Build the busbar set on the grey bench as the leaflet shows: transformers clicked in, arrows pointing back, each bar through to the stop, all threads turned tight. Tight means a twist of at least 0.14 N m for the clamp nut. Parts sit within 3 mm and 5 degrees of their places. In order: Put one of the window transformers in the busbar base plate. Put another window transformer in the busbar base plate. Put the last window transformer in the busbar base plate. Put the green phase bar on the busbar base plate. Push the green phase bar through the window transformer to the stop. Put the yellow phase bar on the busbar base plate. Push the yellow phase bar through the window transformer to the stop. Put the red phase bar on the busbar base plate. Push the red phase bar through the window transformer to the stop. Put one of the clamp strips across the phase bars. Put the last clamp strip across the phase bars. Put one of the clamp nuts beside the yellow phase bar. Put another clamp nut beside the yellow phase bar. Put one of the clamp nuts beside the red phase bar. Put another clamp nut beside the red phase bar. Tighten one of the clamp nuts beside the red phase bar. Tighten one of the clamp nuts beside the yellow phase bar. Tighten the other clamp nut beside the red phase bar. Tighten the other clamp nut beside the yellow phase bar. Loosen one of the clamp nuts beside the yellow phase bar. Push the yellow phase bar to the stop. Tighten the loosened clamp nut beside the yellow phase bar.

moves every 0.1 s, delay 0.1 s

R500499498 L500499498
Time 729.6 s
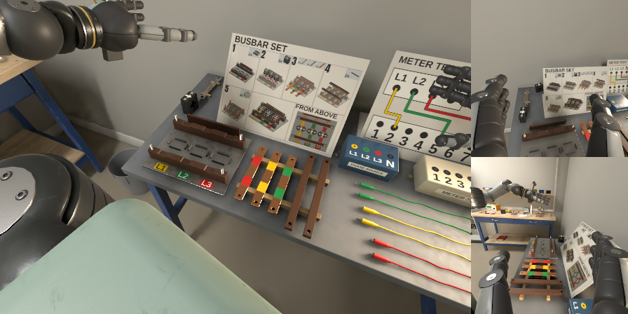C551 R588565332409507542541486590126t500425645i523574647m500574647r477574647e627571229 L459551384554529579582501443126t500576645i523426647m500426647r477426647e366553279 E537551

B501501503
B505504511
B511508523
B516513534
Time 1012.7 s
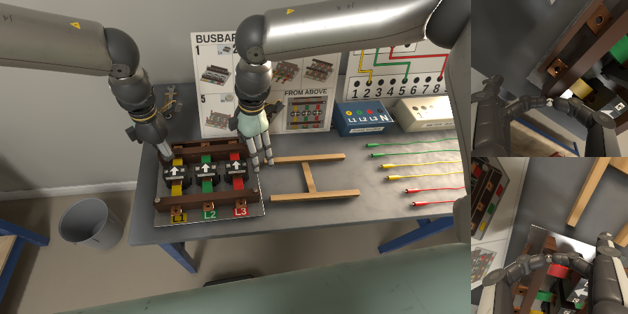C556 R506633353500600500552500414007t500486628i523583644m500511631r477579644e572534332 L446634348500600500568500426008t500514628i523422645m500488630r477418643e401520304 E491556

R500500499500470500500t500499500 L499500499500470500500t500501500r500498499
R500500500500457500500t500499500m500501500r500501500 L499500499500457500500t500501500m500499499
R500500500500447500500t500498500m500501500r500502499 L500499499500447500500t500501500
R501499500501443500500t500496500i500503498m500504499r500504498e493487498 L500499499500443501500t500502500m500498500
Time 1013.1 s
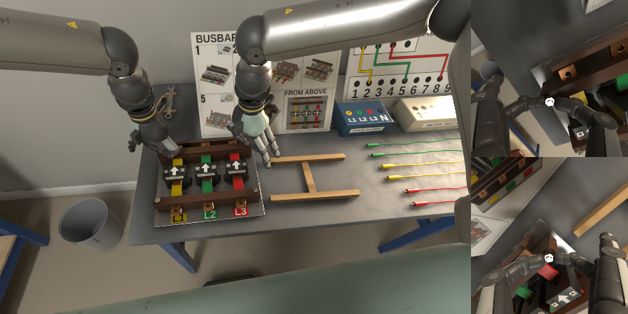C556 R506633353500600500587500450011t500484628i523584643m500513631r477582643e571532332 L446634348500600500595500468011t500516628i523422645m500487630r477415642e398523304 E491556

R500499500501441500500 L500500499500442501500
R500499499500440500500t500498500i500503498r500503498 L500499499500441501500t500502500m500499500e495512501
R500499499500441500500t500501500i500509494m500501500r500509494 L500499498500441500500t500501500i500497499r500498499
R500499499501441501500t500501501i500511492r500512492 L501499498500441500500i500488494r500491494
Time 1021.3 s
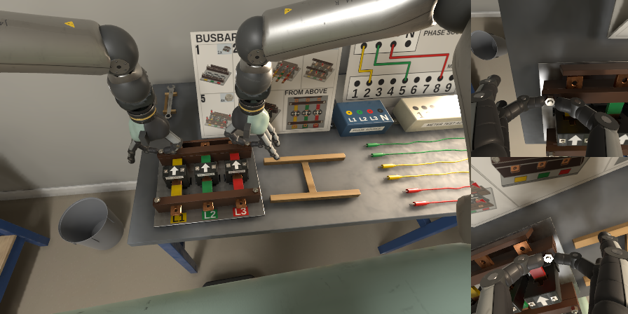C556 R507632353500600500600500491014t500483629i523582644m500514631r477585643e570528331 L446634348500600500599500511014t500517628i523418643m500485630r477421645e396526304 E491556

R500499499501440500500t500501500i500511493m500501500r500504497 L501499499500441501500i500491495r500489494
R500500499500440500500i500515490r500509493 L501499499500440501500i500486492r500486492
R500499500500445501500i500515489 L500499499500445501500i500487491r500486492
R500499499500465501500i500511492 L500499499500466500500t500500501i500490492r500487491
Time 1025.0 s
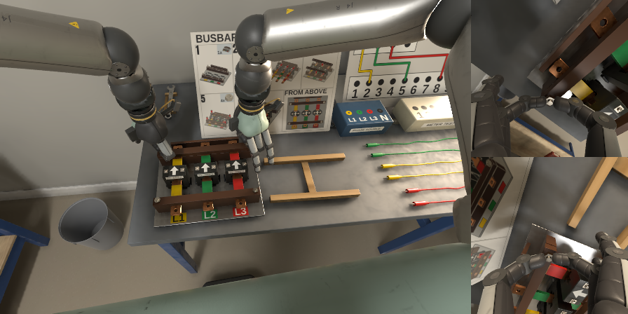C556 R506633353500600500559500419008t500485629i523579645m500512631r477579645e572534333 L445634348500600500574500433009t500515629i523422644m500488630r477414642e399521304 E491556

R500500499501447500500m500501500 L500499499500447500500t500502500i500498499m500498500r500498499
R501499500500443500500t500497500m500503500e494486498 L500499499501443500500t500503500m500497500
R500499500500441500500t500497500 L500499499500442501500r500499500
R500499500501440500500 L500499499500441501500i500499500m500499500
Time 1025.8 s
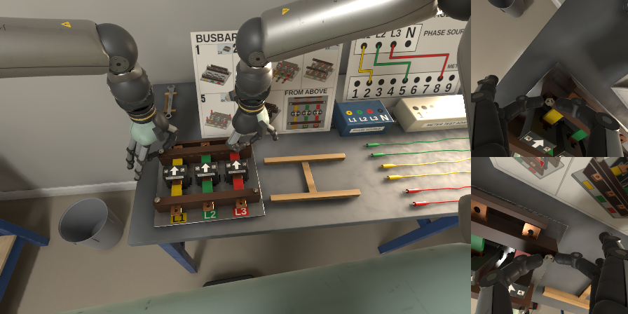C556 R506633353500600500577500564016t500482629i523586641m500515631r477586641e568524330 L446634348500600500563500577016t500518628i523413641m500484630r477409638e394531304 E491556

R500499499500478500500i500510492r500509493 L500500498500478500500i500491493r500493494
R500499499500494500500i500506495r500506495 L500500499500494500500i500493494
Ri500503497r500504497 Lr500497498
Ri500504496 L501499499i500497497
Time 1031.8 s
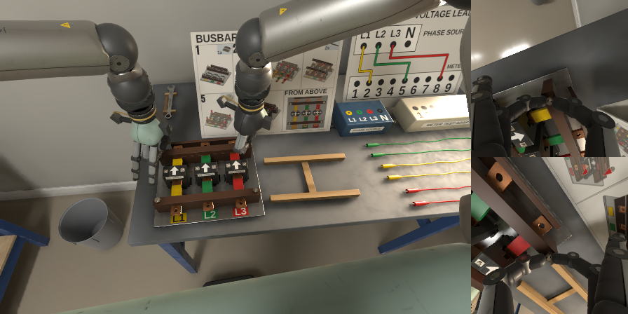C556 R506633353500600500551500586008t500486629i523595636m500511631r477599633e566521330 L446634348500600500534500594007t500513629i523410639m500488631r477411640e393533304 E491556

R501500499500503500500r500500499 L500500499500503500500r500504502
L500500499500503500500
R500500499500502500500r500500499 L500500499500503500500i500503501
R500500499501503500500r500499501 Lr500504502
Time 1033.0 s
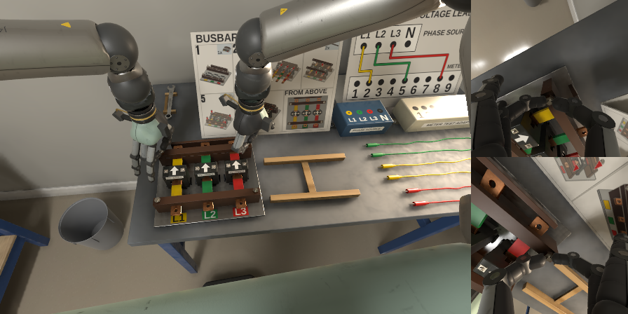C556 R506632353500600500559500580008t500486629i523598633m500511631r477595635e567522330 L446634348500600500543500590007t500513629i523422645m500488631r477421645e393533304 E491556

R500500499500505500500t500507496i500499501m500488492r500498502 L500500499500505500500
R500500499500505500500 L500500499501506500500
R500500499500506500500t500508496m500486491r500498502 L500500499501506500500
R500500499500508500500 L500500499500507500500
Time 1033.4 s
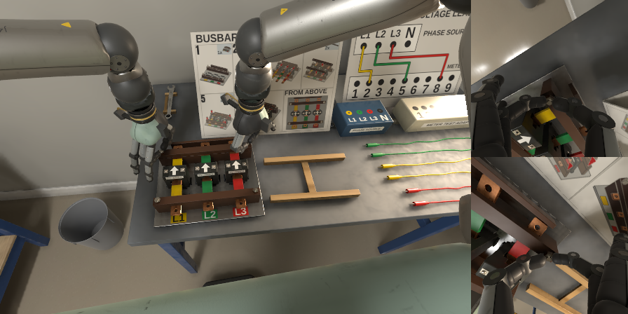C556 R506633353500600500564500576008t500486629i523598634m500511631r477594636e567522330 L446634348500600500549500587007t500513629i523422645m500488631r477422645e393532304 E491556

R500500499500509500500t500509496i500499501m500484490 L500500499500509500500
R500500499500511500500 L500500499500512500500
R500500499500514500500t500510495i500499501m500483489 L500500499500514500500
R500500499500517500500 L500500499500516500500
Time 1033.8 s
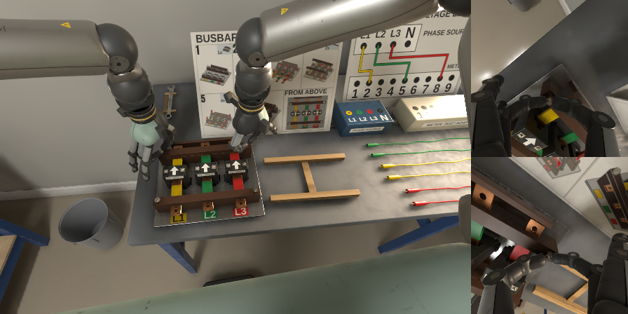C556 R506633353500600500574500567008t500486629i523597635m500511631r477593637e567523331 L446634348500600500560500580007t500513629i523422645m500488631r477422645e393532304 E491556

R500500499500518500500t500511494i500499501m500481487 L500500499500517500500e504495501
R500500499500514500500 L500500499500514500500
R500500499500510500500i500499501m500480486 L500500499500510500500
R500500499500507500500t500512493m500479485r500499500 L500500499500507500500
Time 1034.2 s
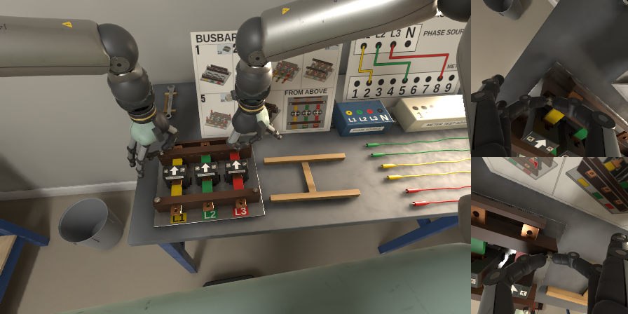C556 R506632353500600500588500548008t500486629i523595635m500511631r477593637e569525331 L446634348500600500577500564007t500513629i523422645m500488631r477422645e394529304 E491556

R500500499500507500500 L500500499500507500500
R500500499500507500500t500513492i500499501m500478484r500498501 L500500499500507500500
R500500499500507500500m500477483r500495503 L500500499500507500500
R500500499500507500500 L500500499500507500500
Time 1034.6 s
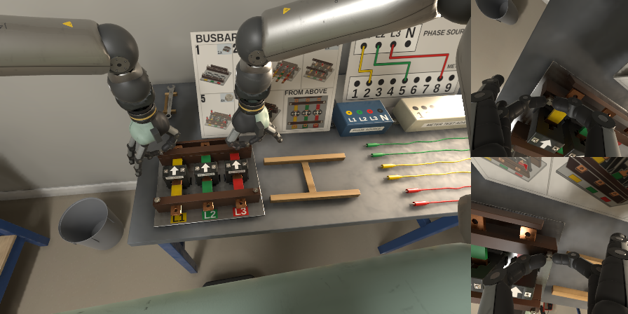C556 R506632353500600500592500540008t500486629i523595636m500511631r477591638e569525331 L446634348500600500582500557007t500513629i523422645m500488631r477422645e395529304 E491556

R500500499500507500500t500514491i500499501m500476482 L500500499501507500500
R500500499500507500500 L500500499501507500500
R500500499500507500500t500515491i500498501m500475481r500498501 L500500499500507500500
R500500499500507500500 L500500499500507500500
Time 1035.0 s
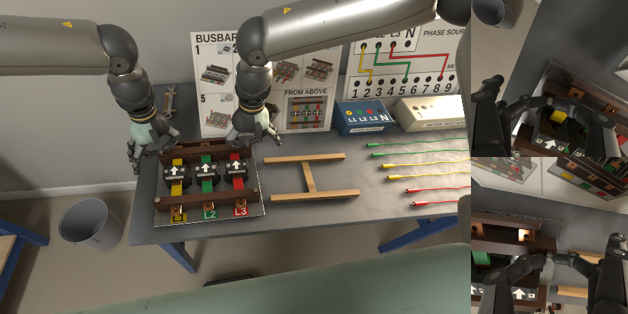C556 R506632353500600500595500530008t500486629i523593637m500512631r477587641e569526331 L446634348500600500588500548007t500513629i523422645m500488631r477422645e395528304 E491556

R500500499500507500500t500516489m500474479r500497501 L500500499500507500500
R500500499500507499500 L500500499500507500500
R500499499500499500500t500517489i500503498m500473478r500498501 L500499499500499500500
hold
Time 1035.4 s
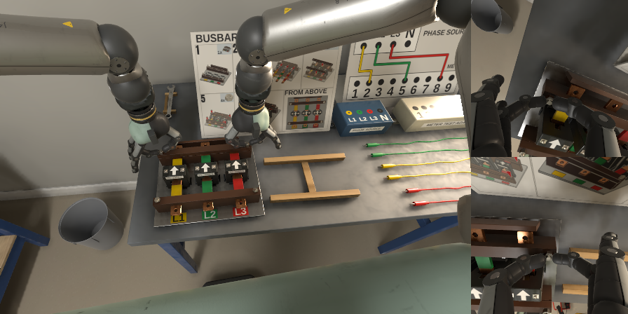C556 R506632353500600500598500522008t500486629i523588641m500512631r477583642e569527331 L446633348500600500592500540007t500513629i523422645m500488631r477422645e395528304 E491556

Rt500518488m500472477r500499501
Rt500518487m500471475r500498501
hold
R500500499500501500500t500519486i500501499m500470474r500498501
R500500500500505500500
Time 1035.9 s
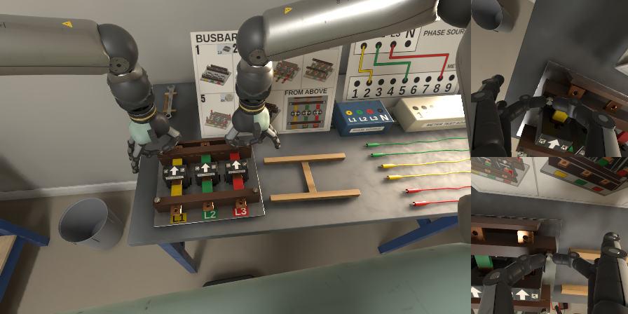C556 R506632353500600500597500525008t500486629i523589640m500511631r477581643e570527331 L446633348500600500590500543007t500513629i523422645m500488631r477422645e395528304 E491556

R500500500500509499500t500520486m500469473r500498501
R500500500500514499500
R500500500500517500500t500521485i500503498m500468471r500498501
R500500500501514500500
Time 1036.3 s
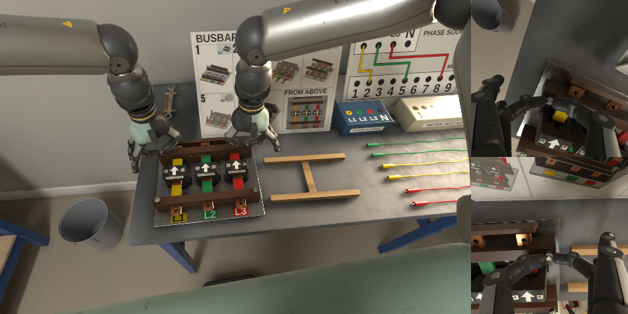C556 R506632353500600500599500510008t500486629i523586642m500512631r477580644e570527331 L446633348500600500590500543007t500513629i523422645m500488631r477422645e395528304 E491556

R500499499500499500500
hold
hold
hold
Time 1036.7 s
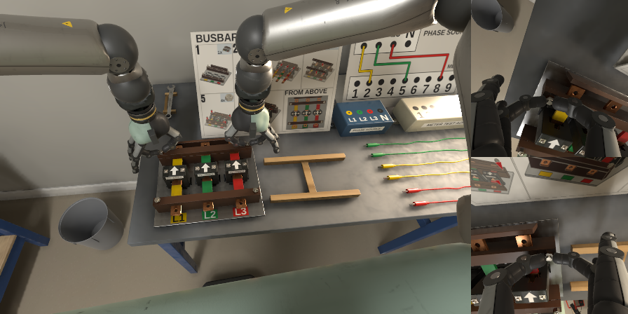C556 R506632353500600500600500508008t500486629i523586642m500512631r477579645e570528331 L446633348500600500590500543007t500513629i523422645m500488631r477422645e395528304 E491556

hold
Rt500518488m500471476r500499501 Lt500482487m500528477r500501500
Rt500508496i500501499m500486492r500499500 L500498499t500492495m500514492
R500498499t500499500i500501500m500499500r500500499 Lt500501500m500501500r500499500
R501495499i500501500m500501500r500501500 L500495499m500499500r500499500
R503483499t500499500r500501500 L499485499t500501500
R508471498501499500500t500498500m500502500 L496474499501500500500t500502500m500498500
R523469498505500500500t500496500i500507495m500504500r500510494 L483470497505500501500t500504500i500491495m500496500r500491495
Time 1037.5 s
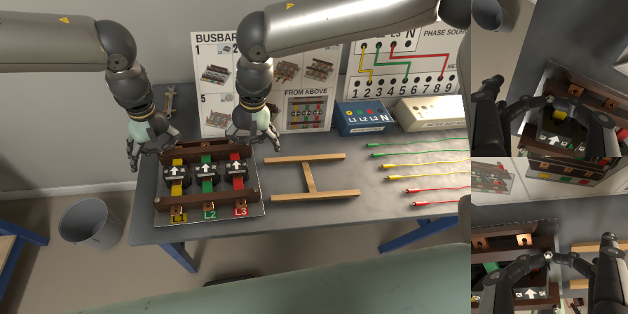C556 R507629353500600500600500508009t500485630i523586642m500512631r477579645e571526330 L446631348500600500590500543008t500514629i523422645m500488631r477421645e395527303 E491556

R540474497510500500500t500493499i500513491m500507499r500515491 L469471496509500503500t500506500i500486492m500494499r500486492
R548477497512500501500t500491500i500511492m500510499r500516490 L460474496511500503500t500509500i500482489m500491499r500486492
R550479497511500501500t500490501i500507495m500510500r500514491e550490473 L458476496512500503500t500510500i500486491m500490499r500487491
R551480498511500500500t500493500i500509492m500507500r500510493 L457478497512500503500i500492495m500492500r500489492
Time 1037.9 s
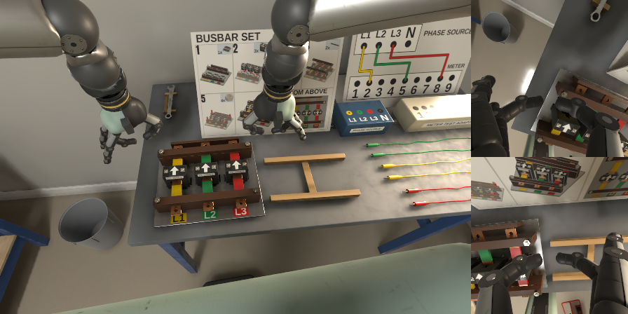C556 R521617353499599512600500509022t500479629i523593637m500519631r477592637e588520323 L434618347497599512590497543019t500519629i523410638m500482631r477409638e384520293 E491556

R549480499511500500500t500496500i500508493 L458479497511500503500i500494496e472495464
R543483498509500500500i500507494r500502498 L463482497510500503500i500496496r500496496
R537485498508500500500r500501499 L470484497508500503500
R526490499506501499500r500501499 L480489498506500502500i500499499r500499499
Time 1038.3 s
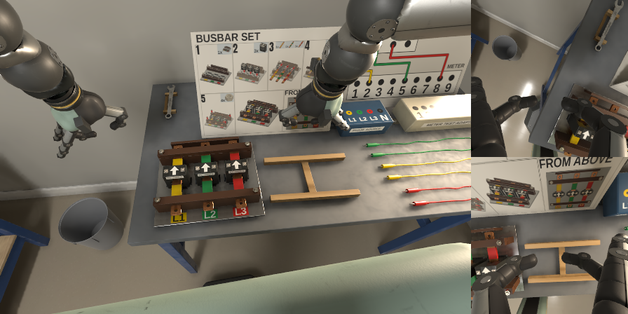C556 R542609353498596527600499509035t500473629i523599633m500525631r477602630e610519309 L416609347494596528590493542034t500526629i523398630m500475631r477398630e370518277 E491556

R515494500504501499500r500503497 L488493499r500498498
R506497500 L494497500i500497498
R501499499500500500500 Li500496497r500496496
L500499499501500500500i500498498r500497498
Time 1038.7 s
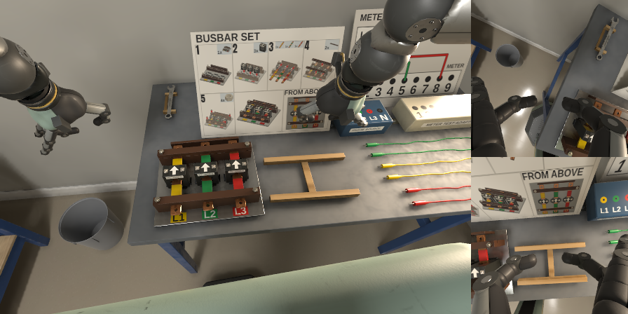C556 R550606353499594534600498508035t500472629i523603629m500525631r477601631e617521302 L409606347492594533590493542035t500527629i523399631m500474631r477401633e366519271 E491556

hold
Li500499499r500496497
R498499498500502501500t500502500m500498500r500502498 L503501499499501500500t500498500m500502500
R488502494499511504500t500506500m500495500 L513507500496510501500t500495500i500498498m500505500
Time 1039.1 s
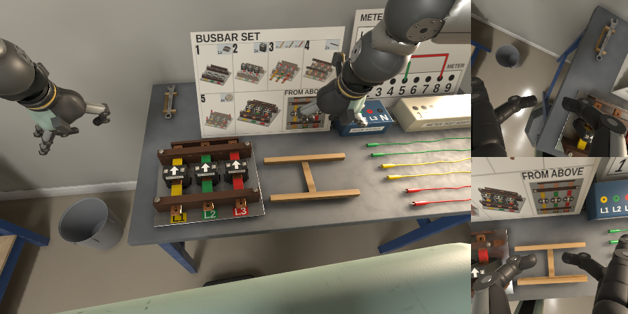C556 R550606353499594533600498508035t500472629i523603629m500525631r477601631e617521302 L409606347492594534590492542035t500527629i523399631m500474631r477399630e366520271 E491556

R475505489497523508500m500495500e479491518 L525514501493520502500
R463507484495534512500m500495500e470489524 L535520502490527503500t500496500m500505500r500499499
R455508480495541515500t500503500m500496500e466491526 L541523501488531503500t500497500m500504500
R453509478495544517500e465495525 L544524501487533503500
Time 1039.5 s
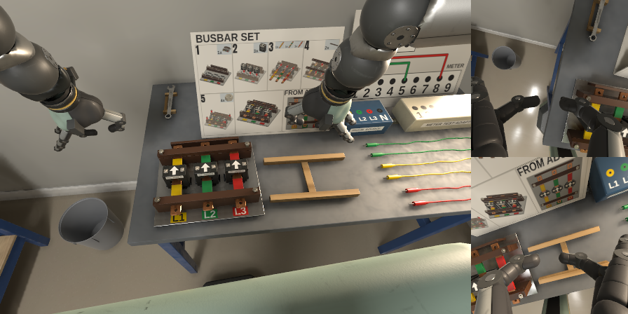C556 R540608349498595530597509476026t500477629i523603629m500521631r477600631e609518309 L419612348497597526598498518026t500523629i523400631m500479631r477399630e372519279 E491556

R452508477495546519500t500499499m500498499e464498524 L545524501487534503500t500501499m500502499
R452509477495547518500t500504497i500498502m500491496r500500499e462501525 L542522501489531502500t500496497i500500499m500509496r500501500
R452510477494547518500t500501500i500500499m500499500r500502498e459504523 L535519501491527501500t500499500i500497498m500500501r500498498
R451509477492546517500t500503499i500499500m500497499e458504520 L524513500493519501500t500497499i500497498m500503499r500498498
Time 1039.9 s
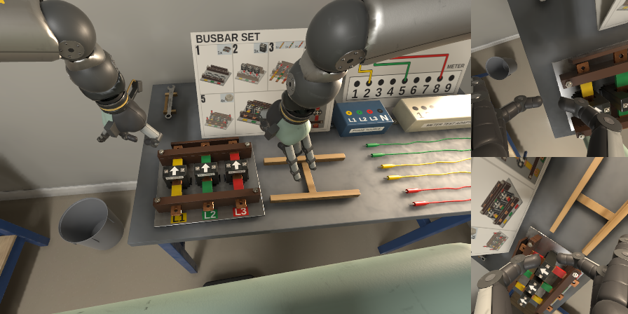C556 R519613339492596527556527421020t500479629i523602629m500516629r477599632e592517319 L438623348501600508595502469020t500521628i523401632m500484629r477400631e387520296 E491556

R450508477491547516500t500500501i500502498m500504502r500503498 L515507499496512501500t500499501i500497498m500496502r500497498
R450509477490547515500i500502498 L507503499498506500500i500497497r500496496
R451510477489547514500r500504496 Lt500500501r500497497
R451509478488548511500i500504496r500503497
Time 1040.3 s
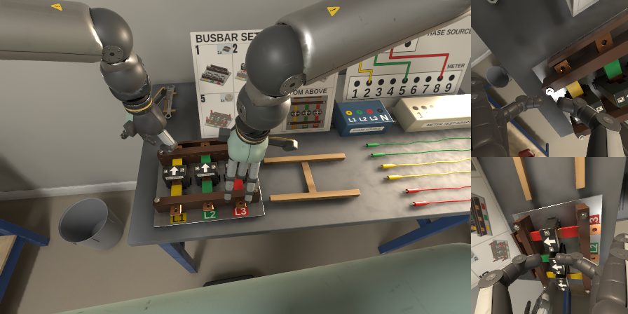C556 R497617330487596523486521403018t500480629i523599632m500516630r477600632e572519328 L446627348500600500586500450018t500519629i523399631m500483630r477399631e396521302 E491556

R451509478487547508500i500504496r500502498e447512508 Li500497497
R450509478486548504500e440506501
R451509479486548500500e438503495
R452508479487547497500e438507491
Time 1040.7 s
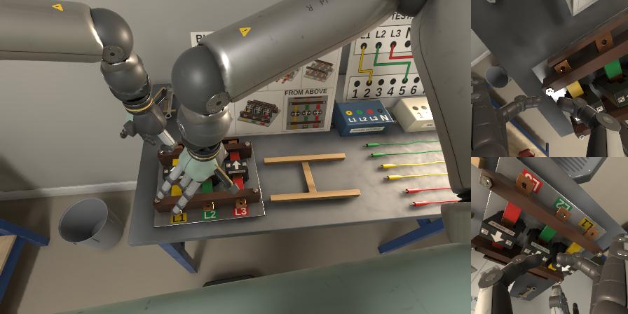C556 R476621320489598514424500435020t500480629i523599632m500517631r477603629e548523331 L446627348500600500586499450020t500520629i523400631m500482631r477397629e396521302 E491556

R454508480489545495500e442506487
R463507484492537497500e455506487
R474505488496527499500
R486502492498516500500
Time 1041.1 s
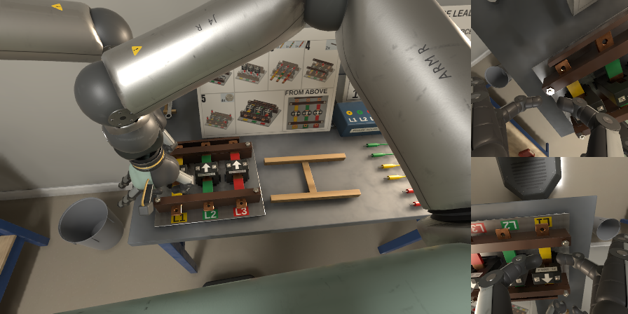C556 R456625312500600502400500495020t500480629i523599632m500517631r477603629e524525326 L446627348501600500586499450020t500520629i523400631m500482631r477397629e397521302 E491556

R494501496499509500500
R498500498
hold
hold
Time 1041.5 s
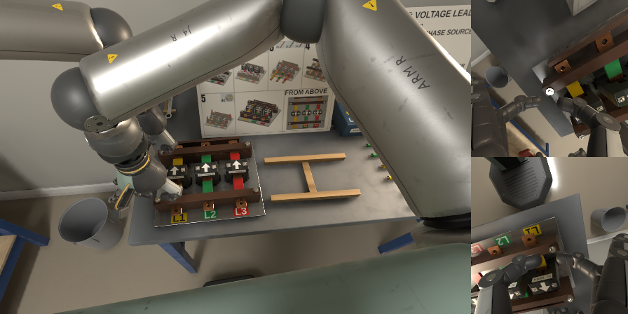C556 R452626310500600500401500512020t500480629i523599633m500517631r477603629e519528325 L446627348500600500586499450020t500520629i523400631m500482631r477397629e397521302 E491556

hold
hold
hold
R502499500
L502499499
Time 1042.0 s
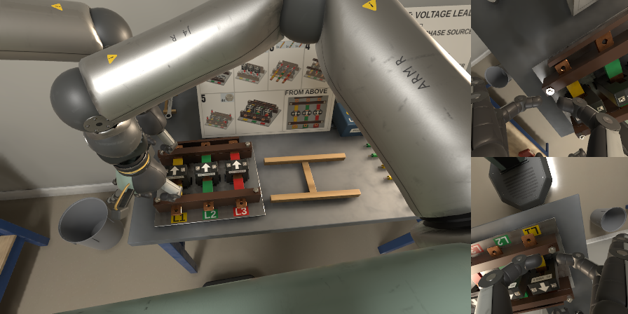C556 R452626310500600500401500511020t500480629i523599633m500517631r477603629e519528325 L446627348501600500587499450020t500520629i523400631m500482631r477397629e397521302 E491556

R502499499
hold
hold
R498506500 L501506499
R496513501500501500500 L501514500
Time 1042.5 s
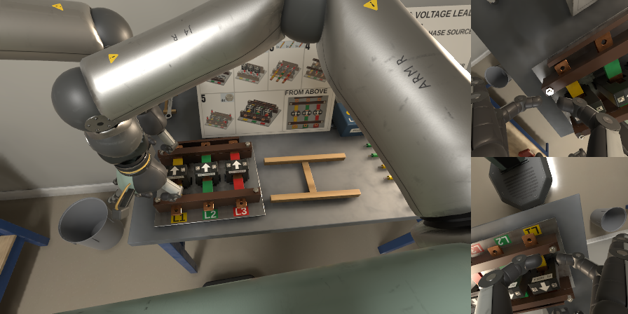C556 R452626310500600500401500511020t500480629i523599633m500517631r477603629e520528325 L446627348501600500586499450020t500520629i523400631m500482631r477397629e397521302 E491556

R496515501 L500516500
R499512501 L500512500
R501507500 L501506499
hold
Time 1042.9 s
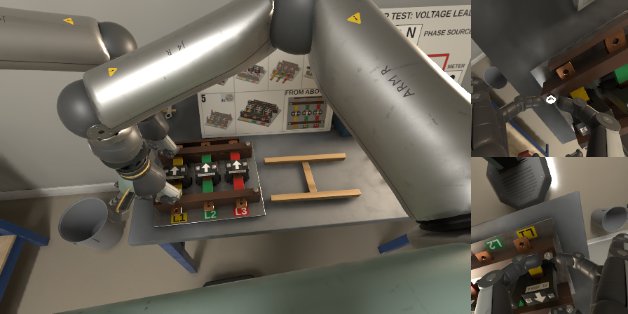C556 R450632311500600500401500512020t500480629i523599633m500517631r477603629e517532325 L446633348500600500587499450020t500520629i523400631m500482631r477397629e397525304 E491556

hold
hold
R501498499t500502500m500498500 L501499499500499501500t500498500i500498498m500502500
Rt500505500m500495500 L501500499500498501500t500495500m500505500
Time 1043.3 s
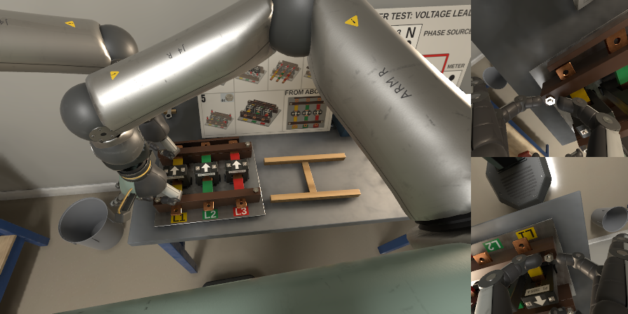C556 R450632311500600500401500512020t500480629i523599633m500517631r477603629e517532325 L446634348500600500586499450020t500520629i523400631m500482631r477397629e397525304 E491556

R501499499500499501500t500505500 Lt500495500
Rt500505500m500495500 L502499499501499500500t500496500i500497497m500505500
Rm500495500 Lt500497500m500505500
R501499500501499500500t500503500m500495500 L501499499500499500500t500502500m500502500
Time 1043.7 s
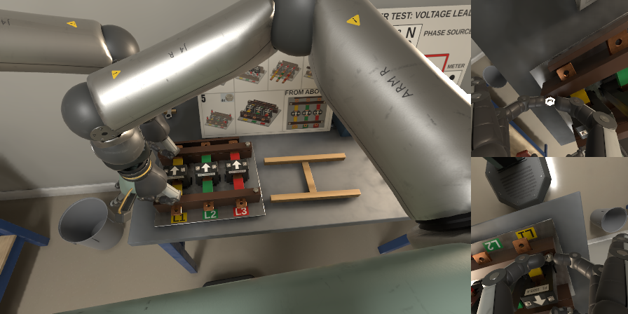C556 R450632311499600500401500511010t500485629i523599633m500513631r477603629e518532326 L446634348500600500588500452011t500515629i523401632m500487631r477397629e397525304 E491556

Rt500502498i500503497m500495497r500499501 Lt500494496i500498498m500512493r500503502
R501499499500499500500i500502498r500497502 L501500499500499500500t500486490i500501501m500523483r500506505
R501500499500498500500t500504498m500494497r500496503 L501500499500498500500t500480485i500504503m500529475r500506505
Rt500504498i500502498r500496503 L501499499500498500500t500481487i500505504r500506505
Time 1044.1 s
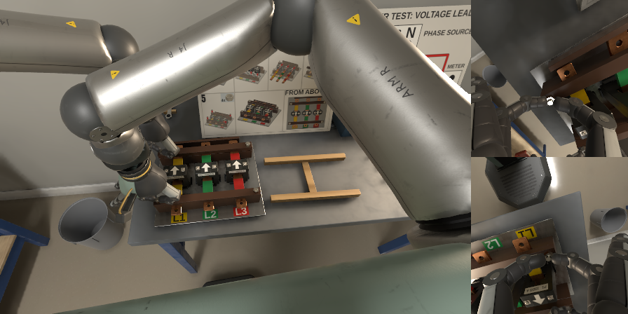C556 R450632311500600500401500510007t500485629i523598633m500510630r477601630e517532325 L446634348500600500588500453007t500514628i523402633m500489630r477400631e397525304 E491556

R502500499500498500500i500502498m500494497 L501499499500498500500t500480486i500506504m500530475r500506505
R502500499500498500500t500505497i500502499m500493496r500498502 L501499499500498500500i500506504r500507505
R501500499500498500500 L501500499500498500500i500505504m500531474r500507504
R501500499500498500500t500506497i500502498m500491495r500497502 L501500499500497500500i500506504r500507504
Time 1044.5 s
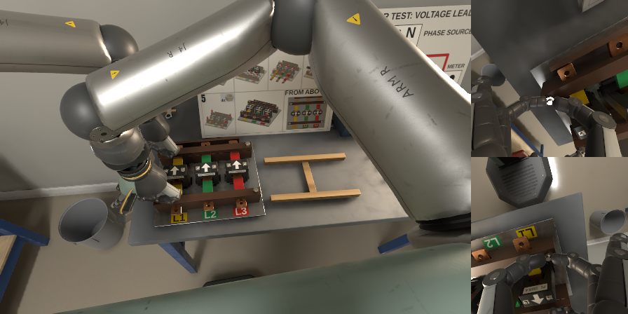C556 R450632311500600500400500507007t500486629i523596635m500511631r477598633e517532325 L446634348500600500589500455007t500514628i523409638m500489630r477408637e397525304 E491556

R501500499500497500500 L501500499500497500500r500507504
R501500499500497500500t500507496i500497502m500489494r500497502 L501500499500497501500i500502501r500507504
Ri500496503m500488494r500498502 Li500501500r500507504
R501500499500499500500t500508496i500495503m500488493 L501500499500498500500i500501500r500506503
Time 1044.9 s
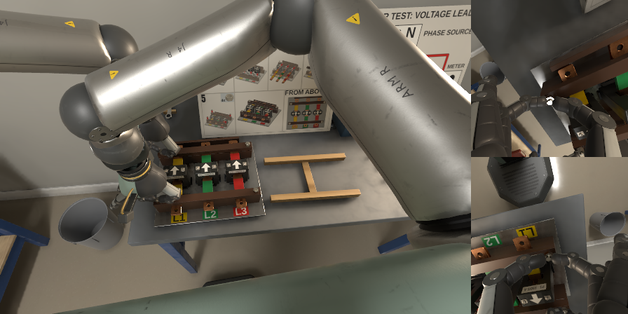C556 R450632311500600500400500504007t500486629i523597634m500511631r477594635e517531325 L446633348500600500591500458007t500514629i523414642m500489631r477417643e397526304 E491556

Li500503501m500531473
R501500499500499500500t500509495i500498502m500486492r500498501 Li500504502
L501500499500498500500i500505502
R501500499500498500500t500510494i500498502m500485491r500498501
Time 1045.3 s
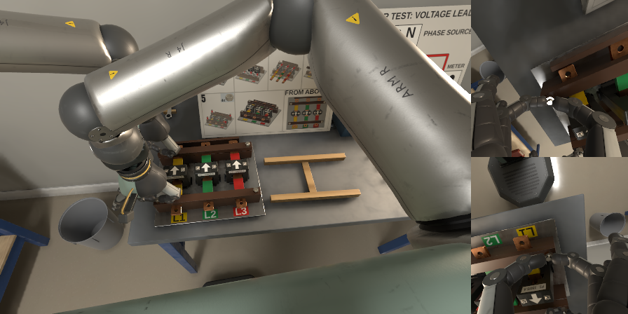C556 R450632311500600500400500503007t500486629i523593637m500511631r477593637e517531325 L446633348500600500591500459007t500514629i523417643m500489631r477422645e397526304 E491556

Ri500499501m500484490 Li500504502
hold
R501500499500499501500t500511493i500501499m500482489r500498501 L501500499500498500500
Ri500502498r500498502
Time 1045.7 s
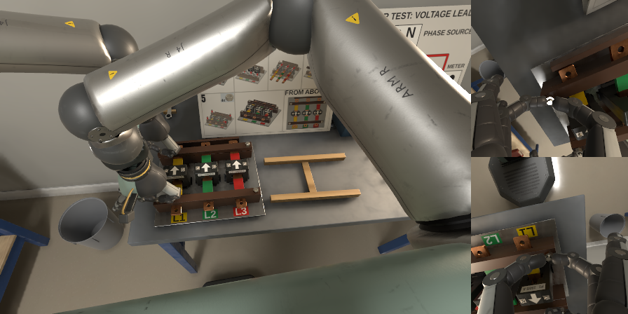C556 R450632311500600500400500502007t500486629i523592638m500511631r477591638e517531325 L446633348500600500592500460007t500514629i523422645m500489631r477422645e397526304 E491556

R501500499500499500500t500512493i500502499m500481488r500498502
R501500499500498500500t500513492i500498501m500480487 L501500499500498500500
hold
R501500499500498500500m500479485r500499501 L501500500500497501500
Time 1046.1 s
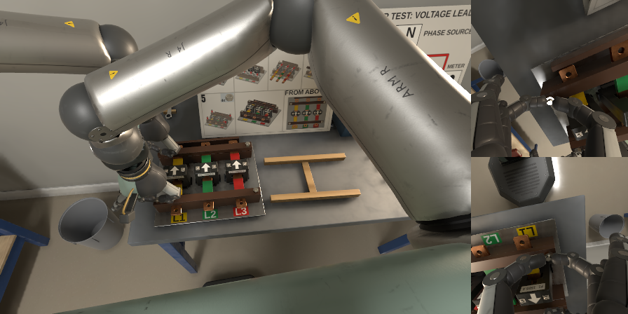C556 R450632311500600500400500500007t500486629i523592638m500511631r477589639e517531325 L446633348500600500592500462007t500514629i523422645m500489631r477422645e397526304 E491556

R501500499500497500500t500514491i500496502m500478485 L501500500500497501500
R501500499500497500500 L501500500500497500500
R501500499500497500500t500515490i500496502m500477484r500501499 L501500500500497500500
R501500499500497500500 L501500499500497500500
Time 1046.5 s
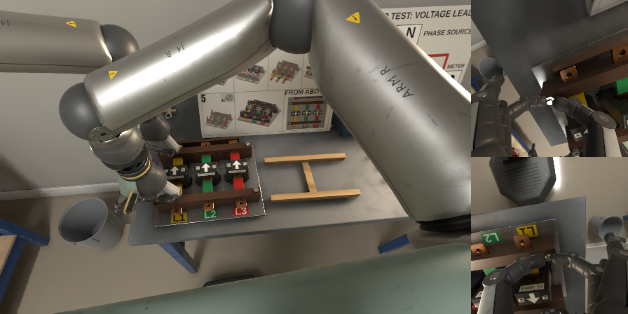C556 R450632311500600500400500497008t500486629i523587640m500511631r477589640e517531325 L446633348500600500594500465007t500514629i523422645m500489631r477422645e397526304 E491556

R501500500500496501500t500516489i500498501m500476482r500500499 L501500499500496500500
R501500500500496501500i500498501m500475482r500498501 L501500500500496500500
R501500500500497500500m500475481r500496502 L501500500500497500500
R501500500500497500500t500517488i500498501m500474480r500495503 L501500500500497500500
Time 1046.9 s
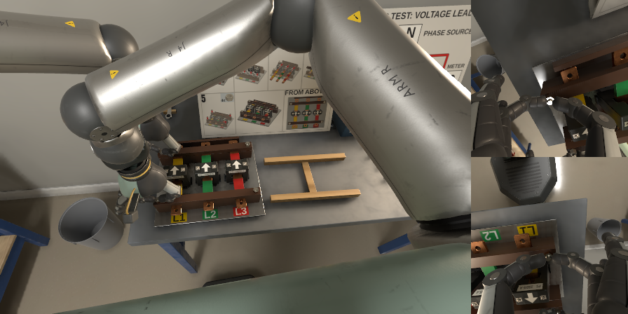C556 R450632311500600500400500493008t500486629i523585641m500511631r477588640e517531325 L446633348500600500595500469007t500514629i523422645m500489631r477422645e397527304 E491556

hold
R501500499501498500500t500518487i500498501m500473479r500497502 L501500499500498500500
R501500499501498500500 L501500499501498500500
R501500499500497500500t500519486i500498501m500472477r500498501 L501500499500497500500
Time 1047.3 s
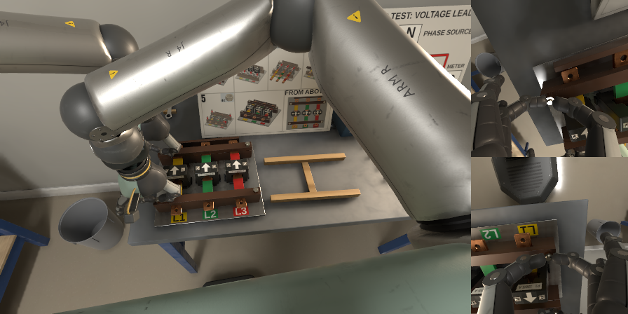C556 R450632311500600500400500491008t500486629i523584642m500511631r477584642e517530325 L446633348500600500596500471007t500514629i523422645m500489631r477422645e396527304 E491556

R501500500500496501500 L501500500500496501500
R502500500500494501500i500498502m500471476r500498501 L501500500500494501500
R501500500500492500500 L501500500500492500500
R501500499500491500500t500520485i500498501m500470474r500498501e498495498 L501500500500491500500e501500501
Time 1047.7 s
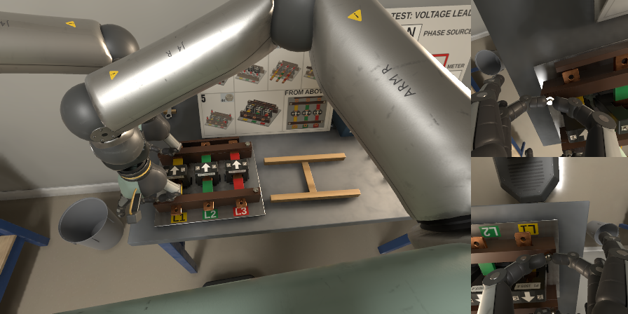C556 R450632311499600500401500485008t500486629i523582643m500511631r477582644e517530325 L446633348499600500597501476007t500514629i523422645m500489631r477422645e396527305 E491556

R501500499500488500500 L501500500500488500500
R501500499500486500500t500521484i500498501m500469473r500498501 L501500500500486500500
R501500499500483500500 L501500500500483500500
R501500499500481501500 L501500500500481500500
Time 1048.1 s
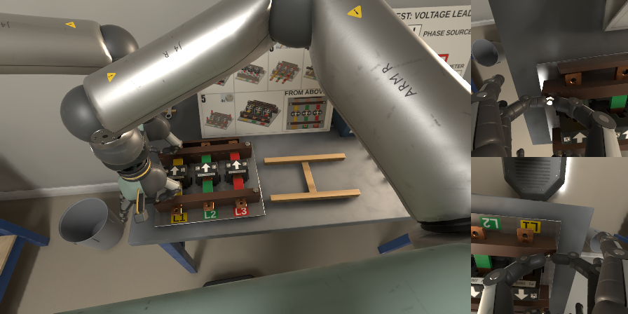C556 R450632311500600500405500470007t500486629i523580644m500511631r477580644e516528324 L446634348500600500600500492007t500514629i523422645m500489631r477422645e396528305 E491556

R501500499500480501500 L501500500500480501500
R501500499500480500500 L501500500500480501500
R501500499500480500500 L501500500500480500500
R501500499500481501500 L501500500501480500500
